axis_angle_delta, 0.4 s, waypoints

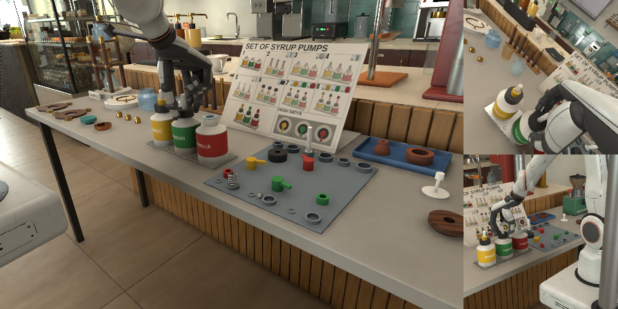R 578 0 121, 0 0 -100, 99 16 0, 53, tips 21 30 176, 34 103 178, 9 103 178, -14 57 94, -30 55 85. Base. Camera 19 -576 338, 73 55 -41, 59 -81 -4

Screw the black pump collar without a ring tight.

position: 0.1 0.0 0.0; rotation: 0.01 0.00 1.00 25.0; gripper: 5.3; thumb: 0.0 0.0 0.0; middle: 0.0 0.1 0.0; ring: 0.0 0.0 0.0; little: 0.0 0.0 0.0
